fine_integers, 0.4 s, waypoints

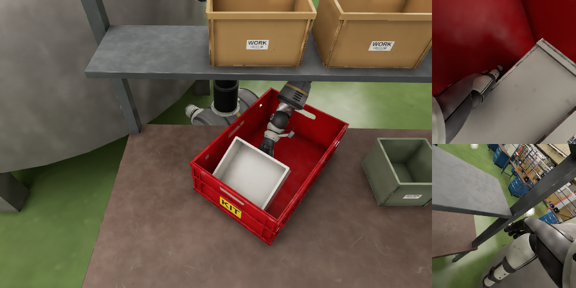R 430 45 608, 0 0 -100, 100 0 0, 81, tips 13 -10 103, 18 89 104, 3 90 105, -11 90 102, -24 88 86. L 470 636 130, 98 20 10, -7 -13 99, 25, tips 48 -87 62, 22 -120 81, 4 -129 86, -15 -121 82, -34 -103 71. Camera 1020 983 1020, -43 -47 -77, -73 68 -1
42954,4461,60767,-22212,-22208,22,8060,1252,-1035,10329,1775,8899,10427,330,8962,10528,-1055,8990,10218,-2367,8784,8576,46952,63559,13045,11299,12321,14913,2517,4806,-8693,6231,2223,-12042,8128,388,-12896,8595,-1461,-12136,8164,-3368,-10323,7126

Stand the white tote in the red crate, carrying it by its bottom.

42892,4473,60741,-22211,-22209,10,8060,1252,-1034,10329,1776,8898,10428,330,8961,10529,-1056,8989,10218,-2367,8783,8577,46681,63603,12873,11336,12338,14901,2487,4771,-8736,6248,2221,-12050,8177,388,-12936,8464,-1451,-12125,8231,-3368,-10312,7139
